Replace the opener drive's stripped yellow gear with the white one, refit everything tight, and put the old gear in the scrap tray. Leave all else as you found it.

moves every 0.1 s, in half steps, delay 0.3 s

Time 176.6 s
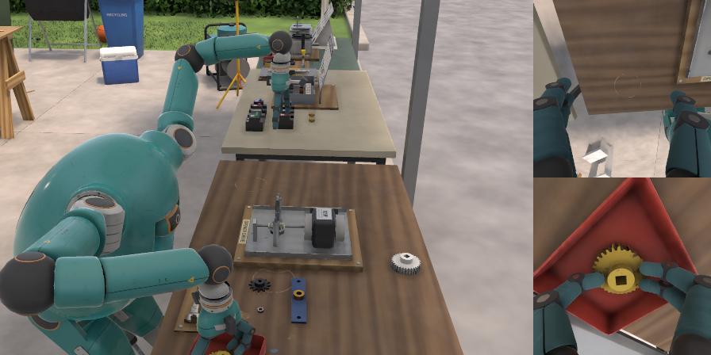C526 R473699452505600504575494566041t500470630i512528631m488529631e404628419 L505649663499600500479500402126t500575645i512426647m488426647e434606679

R501414498
R500416500
R500424500
R500444500
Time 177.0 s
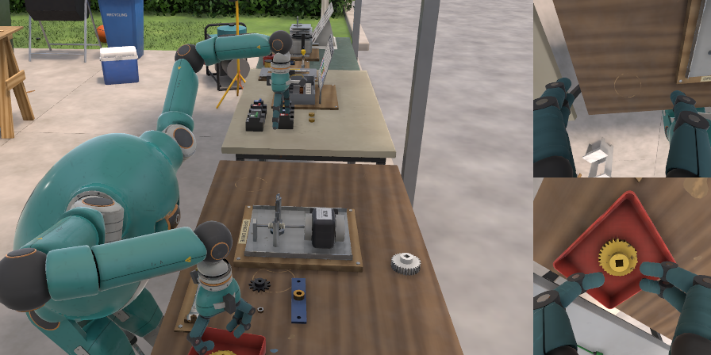C526 R473685452505600504575494566041t500470630i512528631m488529631e402627419 L505649663499600500479500402126t500575645i512426647m488426647e434606679

R500466500
R502484501
hold
R500500500
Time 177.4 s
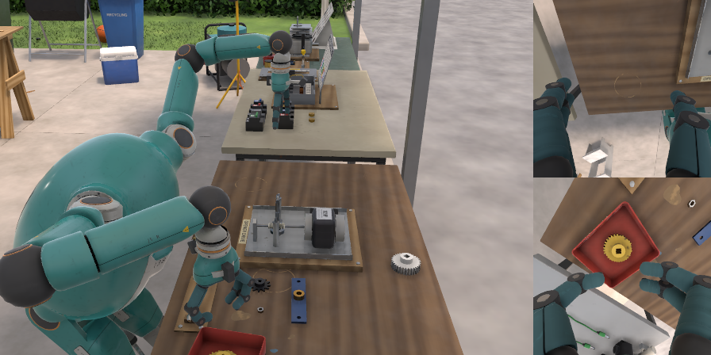C526 R473669452505600504575494566041t500470630i512528631m488529631e404625420 L505649663499600500479500402126t500575645i512426647m488426647e434606679

hold
hold
R500500500 B500502506
B501507518
B502512531
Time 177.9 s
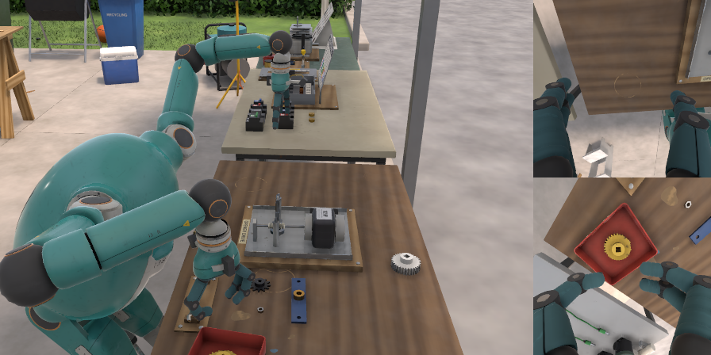C526 R473667452504600504575494566041t500470630i512528631m488529631e404625420 L505649663499600500479500402126t500575645i512426647m488426647e434606679

B503516543
B503520552
B503524561
B503527568
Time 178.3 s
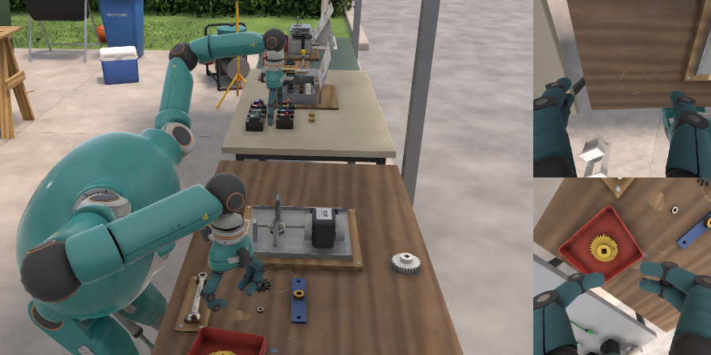C526 R481667461504600505571494571041t500470630i512528631m488529631e412625423 L499649673499600500486500401126t500575645i512426647m488426647e428605683

B504528573
B504529576
B503529576
B503528575
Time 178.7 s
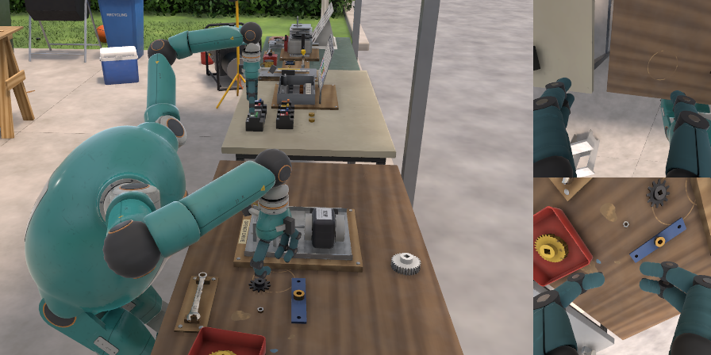C526 R502667490503600505556494583041t500470630i512528631m488529631e439625438 L479649702499600499505499400126t500575645i512426647m488426647e409606697

B503527571
B503525565
B503522556
B503518547
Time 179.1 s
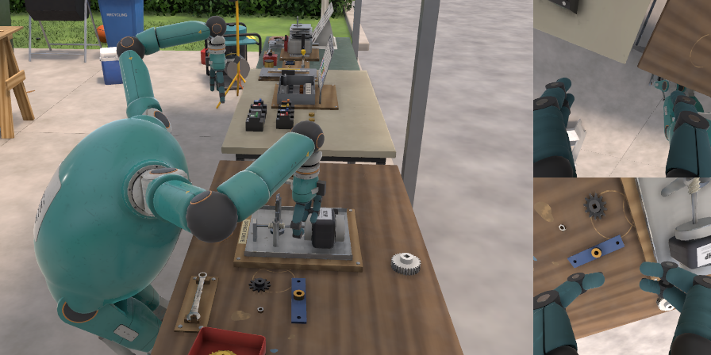C526 R518667529502600506535494593041t500470630i512528631m488529631e470625464 L447649730500600499528499404126t500575645i512426647m488426647e380606709

B502513536
B501509524
B501504512
hold
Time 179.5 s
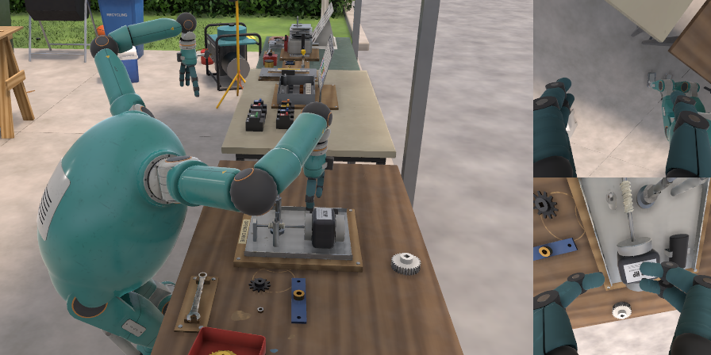C526 R524667558501600506520494598041t500470630i512528631m488529631e488625488 L422649745500600499543499410126t500575645i512426647m488426647e357606714

hold
hold
hold
hold
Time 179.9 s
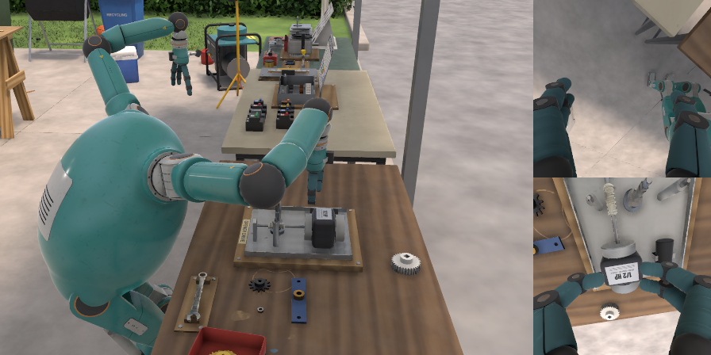C526 R525667564501600506517494598041t500470630i512528631m488529631e492625495 L416649747500600499546499411126t500575645i512426647m488426647e351606714

hold
hold
R509500495500496500500
R521500492500492500500
R542500486500484500500
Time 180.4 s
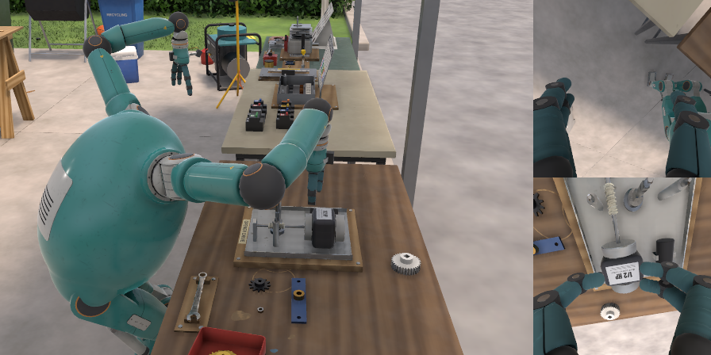C526 R525667564501600506517494598041t500470630i512528631m488529631e492625495 L416649747500600499546500411126t500575645i512426647m488426647e351606714

R560500480500476500500
R575502471500468500500
R585502469500464500500
R588500468499464497500
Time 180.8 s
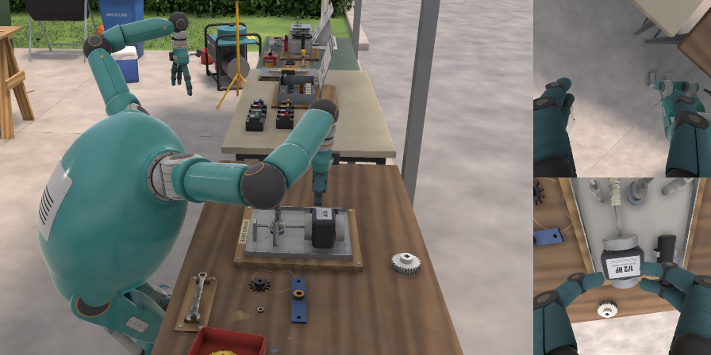C526 R530667562500600506510494599041t500470630i512528631m488529631e493626495 L416649747500600499546500411126t500575645i512426647m488426647e351606714

R590500469499464497500
R590500467498464499500
R590500467500464500500
R588502468501462498500
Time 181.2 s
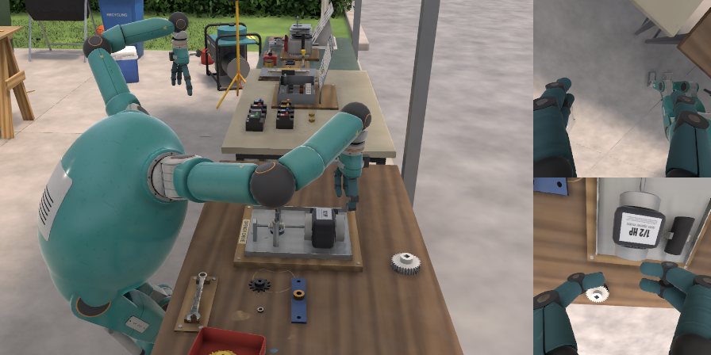C526 R548667556498600507485493599041t500470630i512528631m488529631e498627500 L416649747500600499546500411126t500575645i512426647m488426647e351606714

R585504469499464497500
R576516474499468497500e535504552
R565530480499474497500
R548548483499482497500
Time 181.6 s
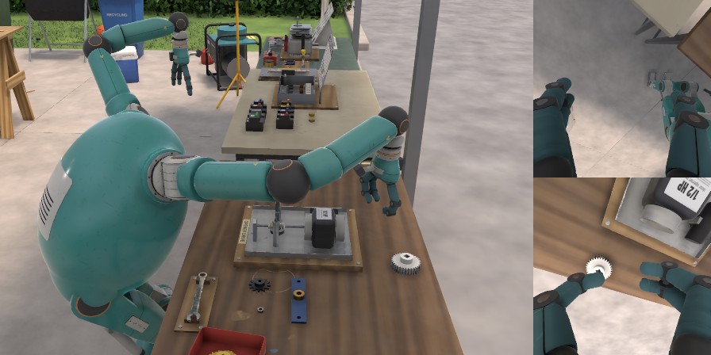C526 R567667548496600506459493591041t500470630i512528631m488529631e507629509 L416649747500600499546500411126t500575645i512426647m488426647e351606714

R532566488499486497500
R516576494
R505574498
R500554500
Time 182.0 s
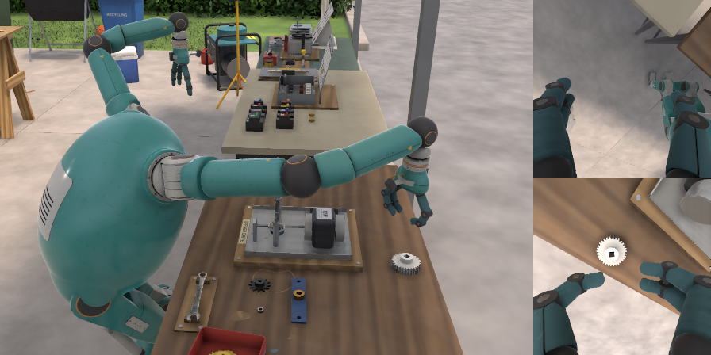C526 R581674544495600505442493581041t500470630i512528631m488529631e514632519 L416649747500600499546500411126t500575645i512426647m488426647e351606714

R500532500
R499514502
hold
R500500500
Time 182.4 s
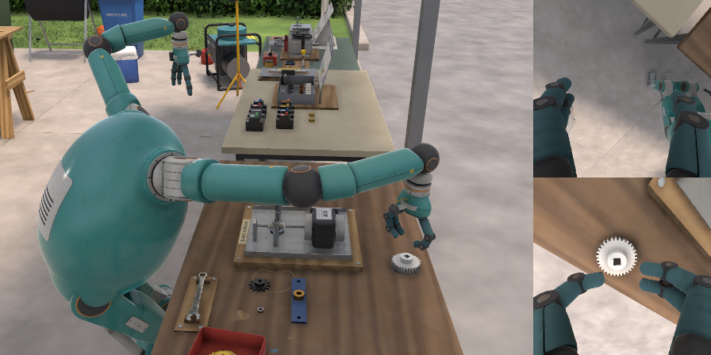C526 R583689543496600505439494579041t500470630i512528631m488529631e514637517 L416649747500600499546500411126t500575645i512426647m488426647e351606714

hold
R501502498
R502510496
R503520495500502500500
R503534495
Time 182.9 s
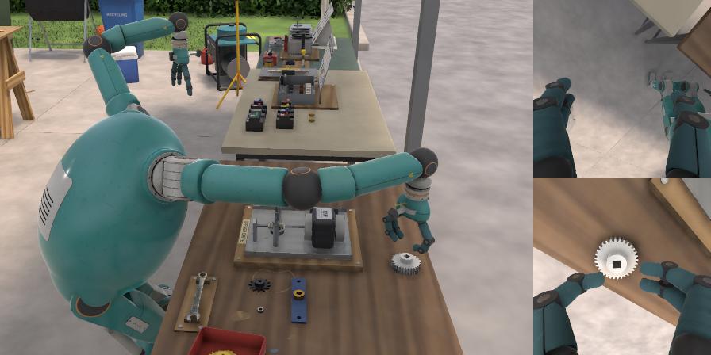C526 R583690543496600505439494579041t500470630i512528631m488529631e514638517 L416649747500600499546500411126t500575645i512426647m488426647e351606714

R501544494500502500500
R502540496500502500500
R501526498
R500512500
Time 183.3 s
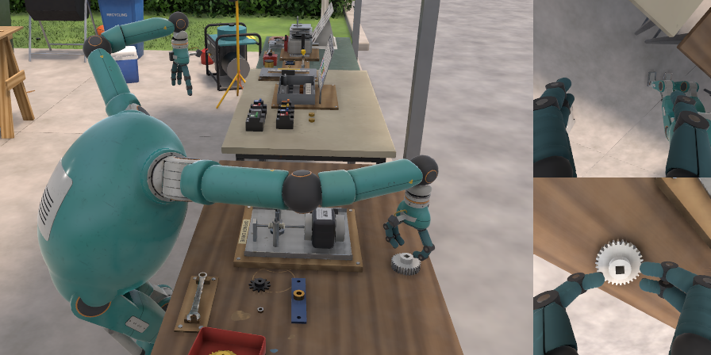C526 R583696542496600505440494580041t500470630i512528631m488529631e514639516 L416649747500600499546500411126t500575645i512426647m488426647e351606714

hold
hold
Rt500505500i500496500m500496500
Rt500506500i500495500m500495500
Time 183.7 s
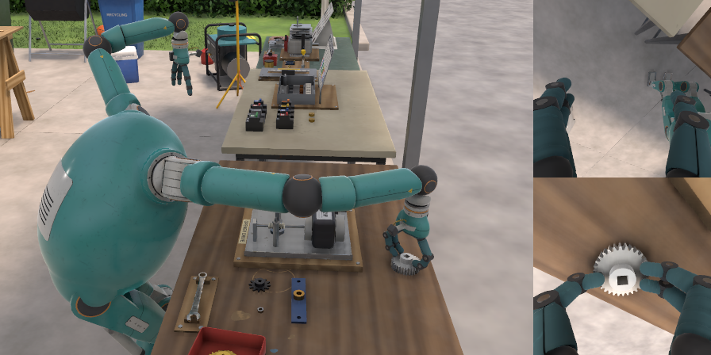C526 R584701541496600505441494580041t500470630i512528631m488529631e514642516 L416649747500600499546500411126t500575645i512426647m488426647e351606714

Ri500495500m500495500
Rt500503500i500495500m500495500
Ri500495500m500495500
Rt500502500i500495500m500495500
Rt500503500i500495500m500495500
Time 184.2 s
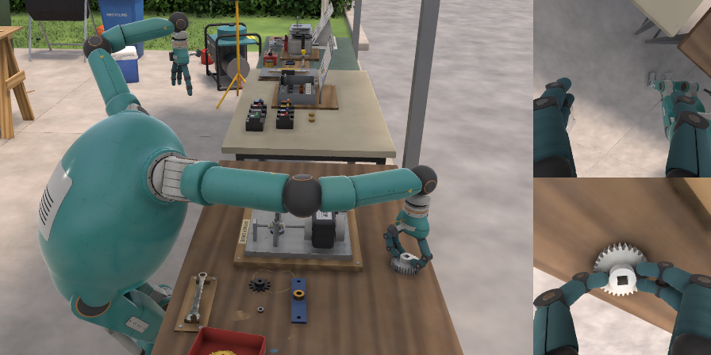C526 R584701541496600505441494580031t500476630i512524631m488524631e514642516 L416649747500600499546500411126t500575645i512426647m488426647e351606714

Rt500498500i500495500m500500499
Rt500500499i500499500m500499499
Rt500505497i500497498m500495498
Rt500511495i500494497m500492497
